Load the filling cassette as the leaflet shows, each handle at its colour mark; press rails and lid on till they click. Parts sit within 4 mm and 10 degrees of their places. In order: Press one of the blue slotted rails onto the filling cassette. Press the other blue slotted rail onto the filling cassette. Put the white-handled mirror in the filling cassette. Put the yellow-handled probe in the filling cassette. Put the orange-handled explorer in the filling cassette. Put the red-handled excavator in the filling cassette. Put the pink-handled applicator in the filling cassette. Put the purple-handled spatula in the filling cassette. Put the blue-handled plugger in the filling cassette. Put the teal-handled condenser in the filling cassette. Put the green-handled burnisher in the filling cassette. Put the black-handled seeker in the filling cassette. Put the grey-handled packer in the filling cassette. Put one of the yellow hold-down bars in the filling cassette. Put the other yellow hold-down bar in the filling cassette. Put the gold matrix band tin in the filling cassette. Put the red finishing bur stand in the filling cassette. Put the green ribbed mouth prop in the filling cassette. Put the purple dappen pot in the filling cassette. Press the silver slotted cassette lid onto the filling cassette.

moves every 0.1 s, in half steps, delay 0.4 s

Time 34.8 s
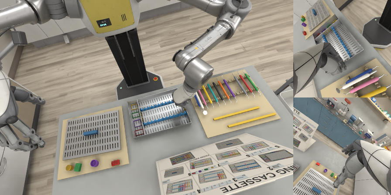C560 R418581282500600500522500403104t509490633i525612635m507613635r489613631e336554343 L518665333540591510588458522000t517457634i518440635m507453576r489456568e572607403

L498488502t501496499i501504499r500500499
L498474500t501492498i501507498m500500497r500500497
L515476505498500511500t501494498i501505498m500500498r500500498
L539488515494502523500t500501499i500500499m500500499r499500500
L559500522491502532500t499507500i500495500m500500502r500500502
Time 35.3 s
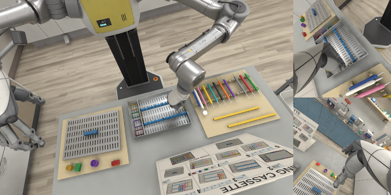C560 R418581283500600500522500403104t509490633i525612635m507613635r489613631e336554343 L518664333541591510588458522000t517456635i518442636m507453580r489456571e571607402

L563502523492502534500t499507500i499494500
L563504522492500536500
L560504520492500536500
L558504518492500534500
L554502519493502532500
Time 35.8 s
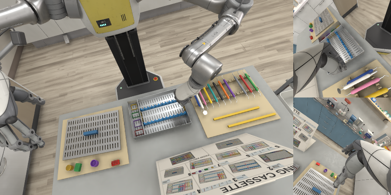C560 R418581283500600500522500403104t509490633i525612635m507613635r489613631e336554343 L529662336519598504595481523000t517461635i517438636m507453580r489456571e579605415

L537502514496500521500
L514500508497500509500
hold
hold
L498498500
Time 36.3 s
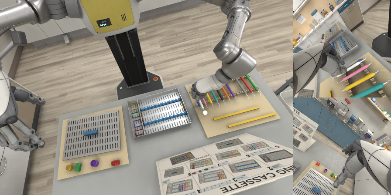C560 R418581283500600500522500403104t509490633i525612635m507613635r489613631e336554343 L540663340494600498597506523001t516462635i517437636m507453580r489456571e583606429

hold
L500502502499500504500
L503514504494500513500
L503524506493502519500
L501530504
